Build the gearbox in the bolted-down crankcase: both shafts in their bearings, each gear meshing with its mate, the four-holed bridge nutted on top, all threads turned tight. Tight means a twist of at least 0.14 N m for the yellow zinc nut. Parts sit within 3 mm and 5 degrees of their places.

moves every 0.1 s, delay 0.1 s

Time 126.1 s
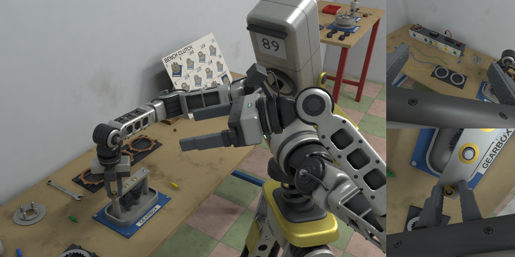C533 R439713485500600500596500529023e480666544 L497600402405529515519511598110e591628355

R500500500500447499500
R499500501500447500500
R499500500500447500500
R500500500500446500500
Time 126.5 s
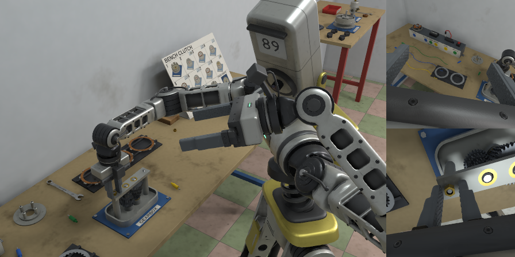C533 R438713485500600500554500584023e479664545 L497600402405529515519511598110e591628355

R500500500500446500500
R500500500500447500500
R500500500500447500500
R500500500500446500500
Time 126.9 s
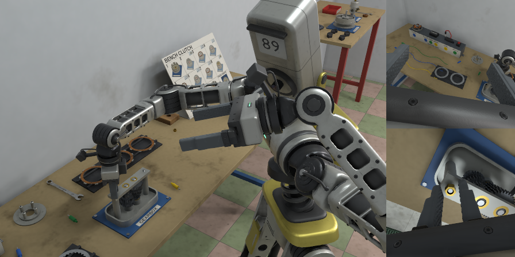C533 R438713485500600500467500595023e479662545 L497600402405529515519511598110e591628355

R500500500500446500500
R500500500500447500500
R500500500500447500500
R500500500500446500500
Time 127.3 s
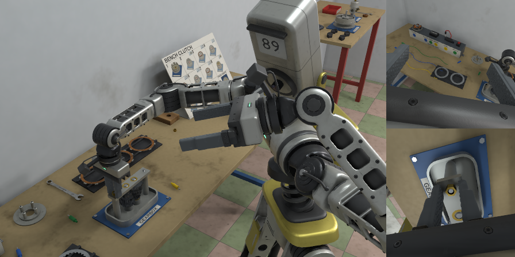C533 R438713485500600500409500542023e479660545 L497600402405529515519511598110e591628355

R500500500500446500500
R500500500500447500500
R500500500501447500500
R500500500501447500500
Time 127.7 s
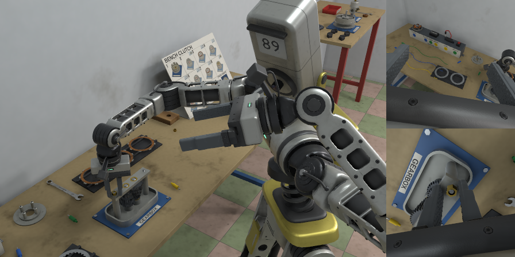C533 R438713485500600500407500463023e478659546 L497600402405529515519511598110e591628355

R500500500500447500500
R500500500500446499500
R500500500500446499500
R500500500500447500500
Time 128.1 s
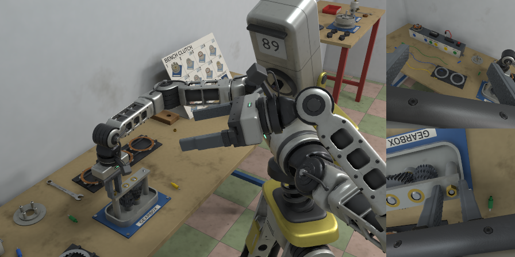C533 R438713485500600500453500412023e478658546 L497599402405529515519511598110e591628355

R500500500500447500500
R500500500500450500477
R500500500500469500500
R500500500500489500500
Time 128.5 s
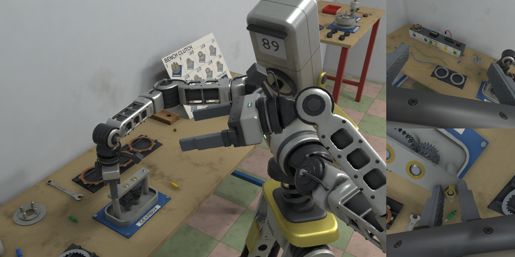C533 R438713485500600500527500404012e478657546 L497600402405529515519511598110e591628355

hold
R500500500500504500500
R500500500500521500500
R500500500500540500500
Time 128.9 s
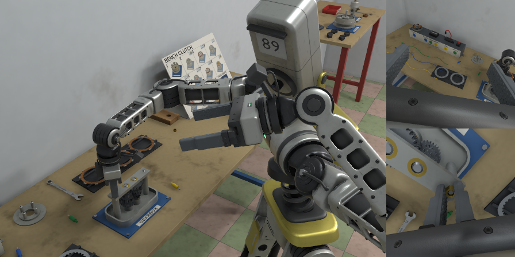C533 R438713485500600500516500401012e478657546 L497600402405529515519511598110e591628355

R500500500500549500500
R500500500500550500500
R500500500500550500500
R500500500500551500500
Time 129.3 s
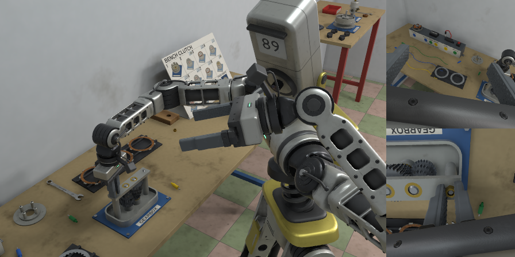C533 R438713485500600500445500416012e478658546 L497600402405529515519511598110e591628355

R500500501500551500500
R500500501500550500500
R501500501500550500500
R501501501500551500500
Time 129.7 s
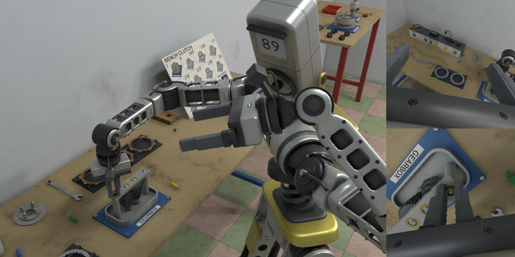C533 R438713485500600500405500468012e478658545 L497600402405529515519511598110e591628355

R501501501500551500500
R501501501500550500500
R501501501500550500500
R502501501500551500500
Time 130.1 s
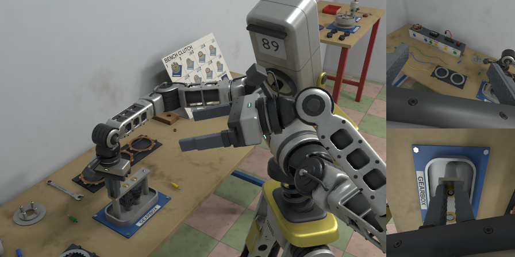C533 R438713485500600500414500551012e479660545 L497600402405529515519511598110e591628355

R502501501500551500500
R502501501500550500500
R502501501500550500500
R502501501500550500500
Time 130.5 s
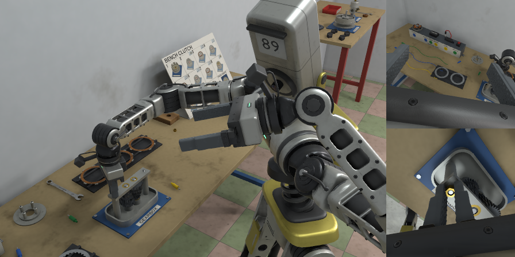C533 R438713485499600500473500596012e479661545 L497600402405529515519511598110e591628355

R502501500500550499500
R502501500500550499500
R502501500500550500500
R502501500500551500500e502509499
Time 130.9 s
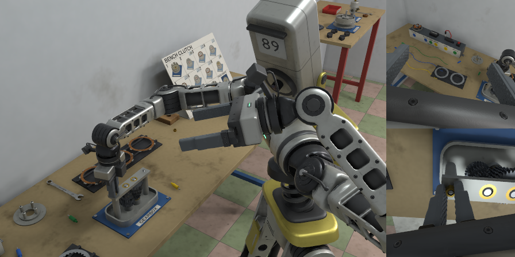C533 R438713485500600500538500593012e479662545 L497600402405529515519511598110e591628355

R502501500500551500500
R502501500500547500500
R502501499500530500500
R501501500500512500500
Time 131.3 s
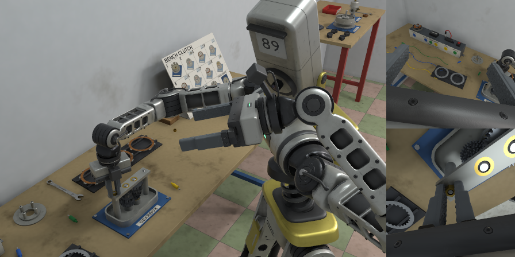C533 R438713485499600500589500545012e480665544 L497600402405529515519511598110e591628355

hold
hold
R501501500500501499514
hold
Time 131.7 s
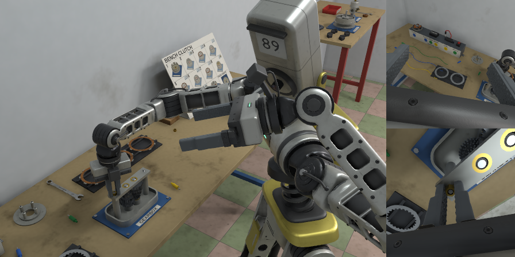C533 R438713485500600501590500544015e480665544 L497600402405529515519511598110e591628355

hold
hold
R501495500
R501483501
R503476511500498501506
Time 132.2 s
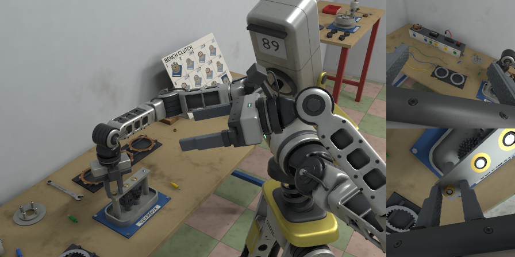C533 R439711485500600501590499543026e479664544 L497600402405529515519511598110e591628355

R508478529500493500500
R512484543499490500500
R514488550500488500500
R516493552500488499500
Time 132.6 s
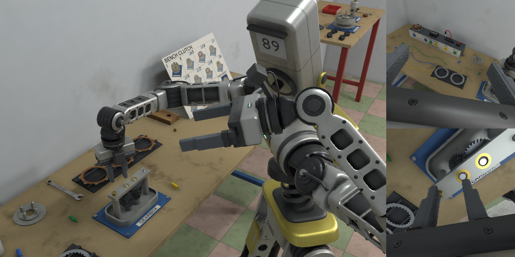C533 R443703499499600500585501553032e483662561 L497600402405529515519511598110e591628355

R516496552500488499500
R515499552500488500500
R515500552500488500500
R516502552501488499500
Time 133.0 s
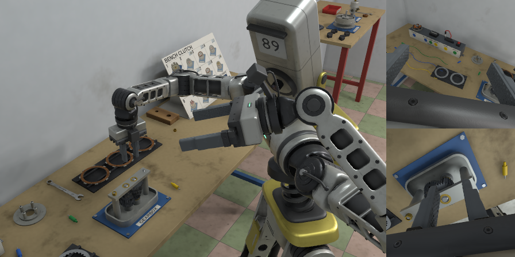C533 R449701522499600500574501568032e495660581 L497600402405529515519511598110e591628355

R515504551501488499500
R515506552500488500500
R516506552500488500500
R515507552500488500500
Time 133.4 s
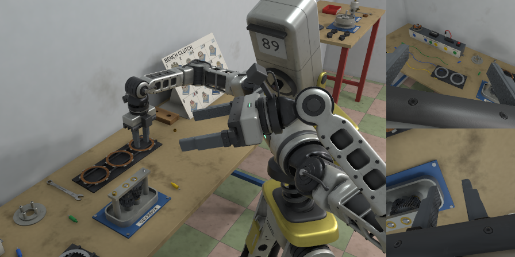C533 R456703545499600500560501580032e511657595 L497600402405529515519511598110e591628355

R515509551500488499500
R515511551500488499500
R515512551501488500500
R515513550501488500500
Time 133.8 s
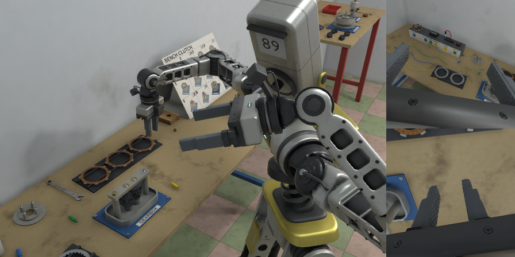C533 R463707568500600500545500589032e528651604 L497600402405529515519511598110e591628355

R515515550500488500500
R514516550500488500500
R514517550500488500500
R514519548500487500500
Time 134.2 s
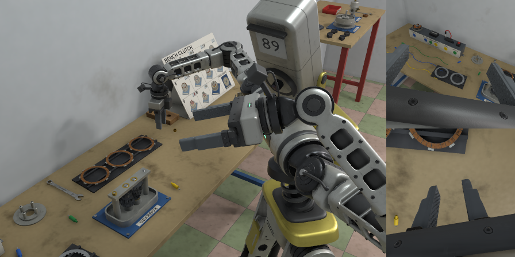C533 R470714590500600500528500596032e540645607 L497599402405529515519511598110e591628355

R514521548500487500500
R514522546500488500500e508497501
R513522544501489500500e505502501
R510519536501490500500
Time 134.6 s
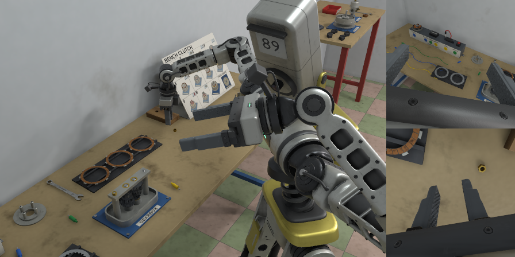C533 R475722608500600499512501599032e543643607 L497600402405529515519511598110e591628355

R508514526500493500500
R505509515500496500500
hold
hold
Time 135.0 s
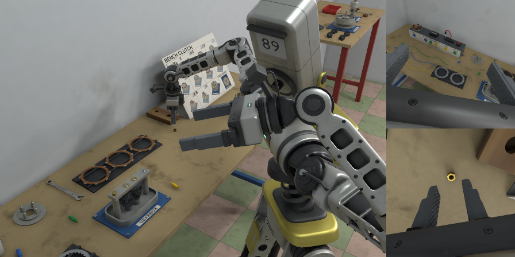C533 R479728620500600500501500600032e543644607 L497599402405529515519511598110e591628355

hold
hold
R501509499
R502518499500501500500
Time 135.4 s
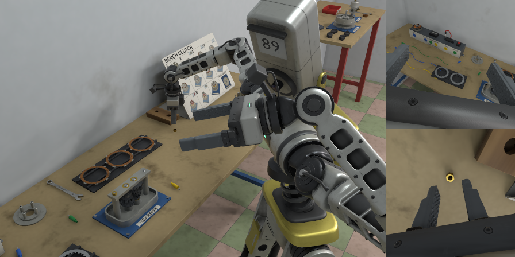C533 R479729620500600500501500600032e543644607 L497600402405529515519511598110e591628355

R501523499
R500523500
R500518500
R501513500
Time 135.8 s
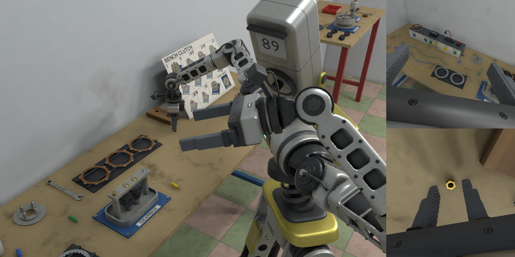C533 R479738620500600500502500600032e540646607 L497600402405529515519511598110e591628355

hold
R500502500
hold
R500500500500500500468
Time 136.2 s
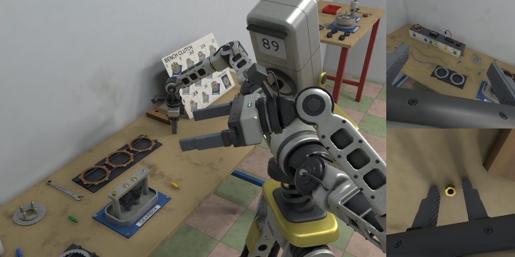C533 R479741620500600500502500600032e539647607 L497600402405529515519511598110e591628355

hold
hold
hold
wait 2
R500488500
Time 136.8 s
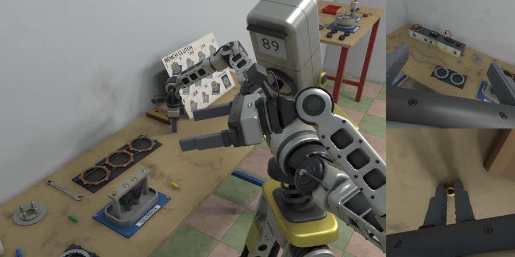C533 R479741620500600500502500600012e539647607 L497600402405529515519511598110e591628355

R501476499500499500500
R501470494500495500500
R499469487500489500500
R495473473500474500500
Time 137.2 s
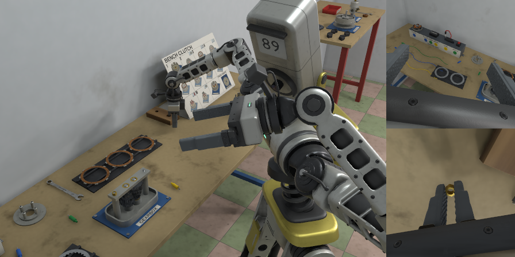C533 R479733619500600500499500600012e542644607 L497599402405529515519511598110e591628355

R492479460500460500500
R490482452500454499500
R490483450500453499500
R490485450499453500500
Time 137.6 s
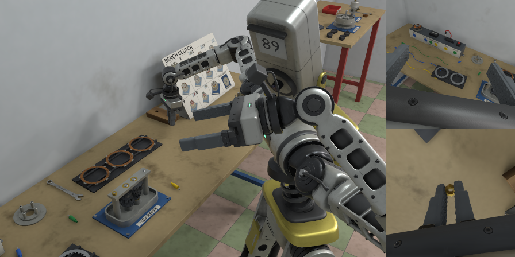C533 R476721600500600501441500581012e543643607 L497600402405529515519511598110e591628355

R490486450499453500500
R490487450500452500500
R490487450500452500500
R489488449499453500500
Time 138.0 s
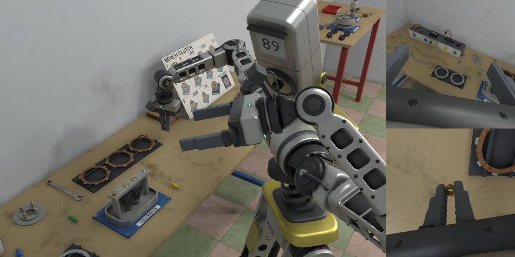C533 R472716581500600500405500530012e538646606 L497600402405529515519511598110e591628355

R489490449500453499500
R490491449500453499500e464516488
R490491449500453500500
R489492449500452500500
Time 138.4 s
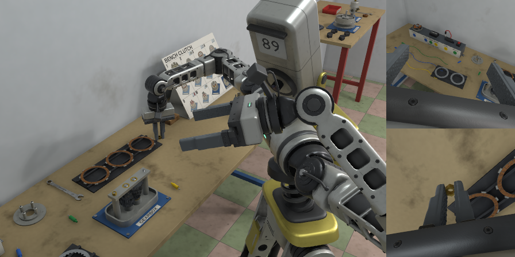C533 R467710556500600500413500451012e520654601 L497600402405529515519511598110e591628355

R490494448499452500500
R489495448499453500500
R490496449500453500500
R490498451500455500500
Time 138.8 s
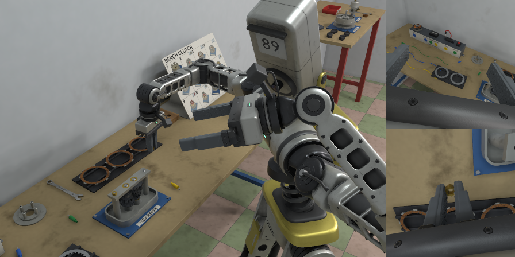C533 R463708536500600500459500409012e508659592 L497599402405529515519511598110e591628355

R491499455500459500500
R493499465500468501500
R496500477500479500500
R498500489499489500500
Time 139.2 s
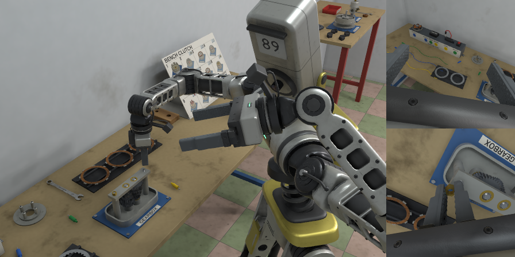C533 R459707516500600500522500402012e493663577 L497600402405529515518511598110e591628355

hold
hold
hold
hold
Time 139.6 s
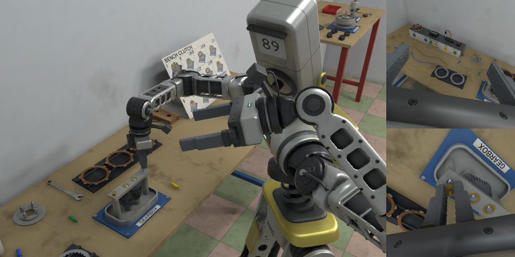C533 R458707514500600500527500404012e493663577 L497600402405529515519511598110e591628355

R499504500
R499509501
R499509500
R499507500
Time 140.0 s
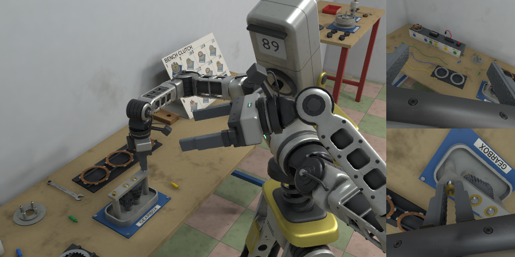C533 R458710514500600500527500404012e493664577 L497600402405529515519511598110e591628355

R500506500
R501505500
hold
R500502500
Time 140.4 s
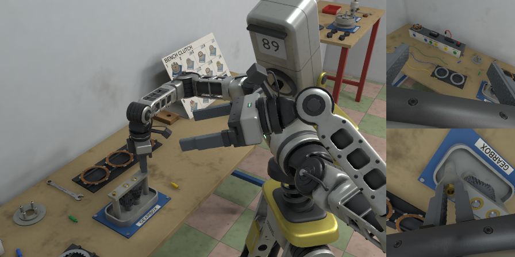C533 R458712514500600500527500404012e493664577 L497599402405529515519511598110e591628355

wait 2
R500502500500522500500
R500502500500544500500
R500502500500552500500
R500502500500552500500
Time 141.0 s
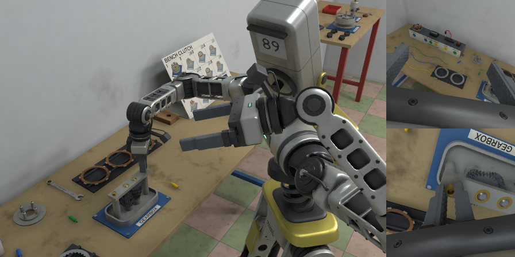C533 R458712514500600500486500401012e493665577 L497600402405529515519511598110e591628355

R500502500500553500500
R500502500500553500500
R500502500500553500500
R500502500500553500500e500500500
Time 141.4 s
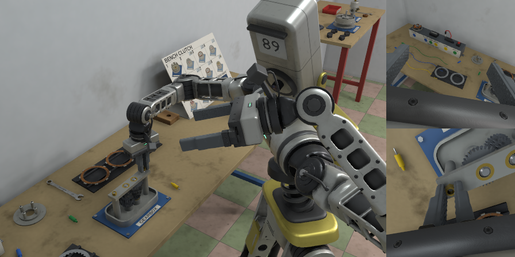C533 R458712514500600500415500448012e493667576 L497600402405529515519511598110e591628355

R500502500500553500500
R500502500500553500500
R500502500500553500500
R500502500499553500500
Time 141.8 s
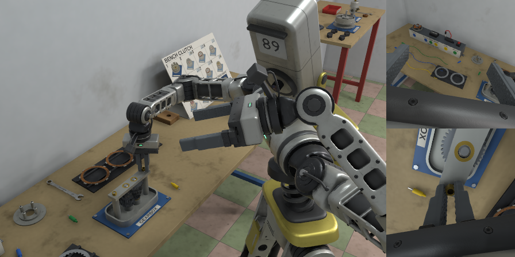C533 R458712514500600500403500524012e494668576 L497600402405529515519511598110e591628355

R500502500500553500500
R500502500500552500500
R500502500500552500500
R500502500500553500500
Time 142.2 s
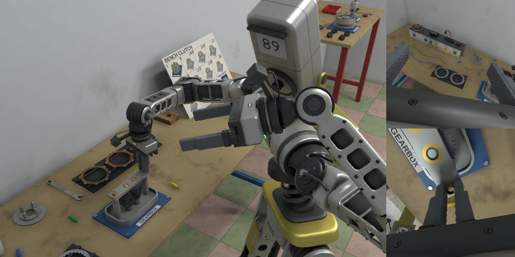C533 R458712514500600500448500585012e494670575 L497600402405529515519511598110e591628355

R500502500500553500500
R500502500500553500500
R500502500500553500500e500499501
R500502500500553500500
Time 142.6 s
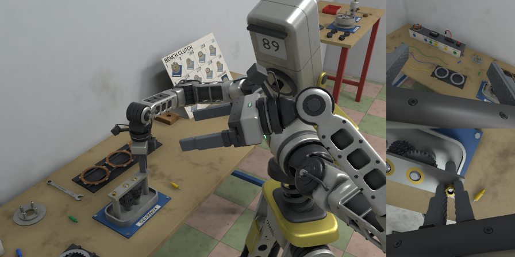C533 R458712514500600500514500599012e494672575 L497600402405529515519511598110e591628355

R500502500500553500500
R500502500500553500500
R500502500500553500500e500498501
R500502500500553500500e500494503
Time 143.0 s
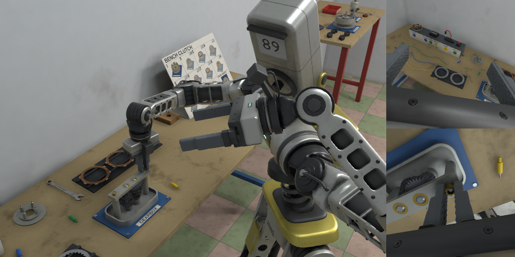C533 R458712514500600500586500552012e494672575 L497599402405529515519511598110e591628355

R500502500500553500500
R500502500500549500500
R500502500500531500500
R500502500500512500500
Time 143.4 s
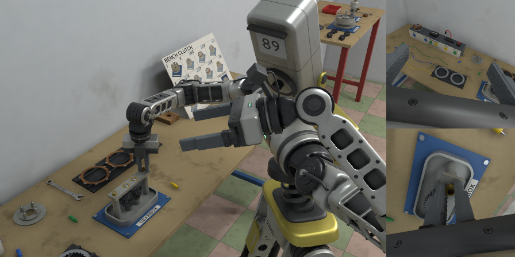C533 R458712514500600500599500489012e494672575 L497600402405529515519511598110e591628355

hold
hold
R500502500500500500511
hold
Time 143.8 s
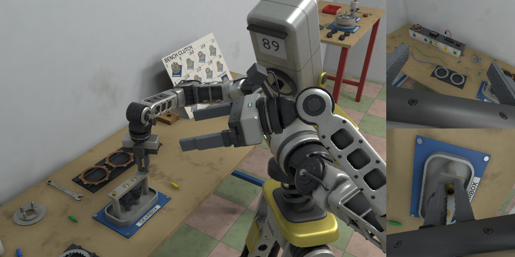C533 R458712514500600500599500487023e494672575 L497599402405529515519511598110e591628355

hold
hold
R500500500500496500500
R500500500500478500500
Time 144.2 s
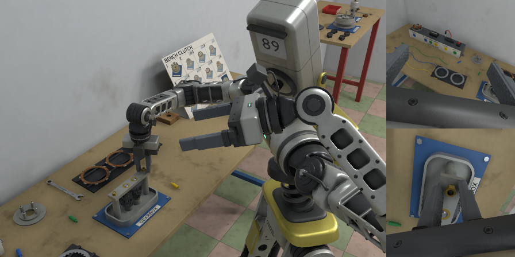C533 R458712514500600500599500489023e494672575 L497599402405529515519511598110e591628355

R500499500500458500500
R500499500500448500500
R500500500500447500500
R500500500500447500500
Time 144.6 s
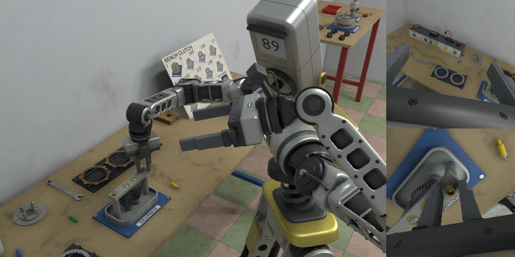C533 R458712514500600500583500556023e494670575 L497599402405529515519511598110e591628355

R500500500500446500500
R500500500500446500500
R500500500500447500500
R500500500500447500500
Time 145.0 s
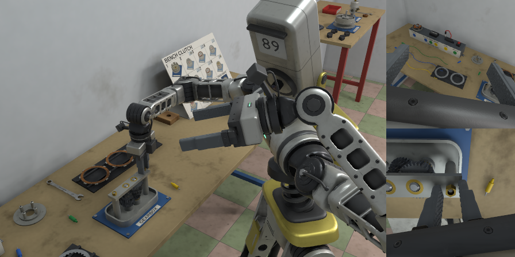C533 R458712514500600500526500597023e494669576 L497600402405529515519511598110e591628355

R500500500500447500500
R500500500500446500500
R500500500500446500500
R500500500500447500500
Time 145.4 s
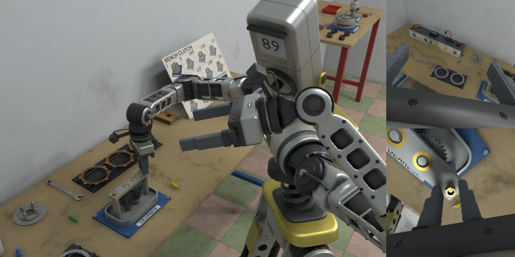C533 R458712514500600500448500586023e493667576 L497599402405529515519511598110e591628355

R500500500500447500500
R500500500500447500500
R500500500500446500500
R500500500500446500500
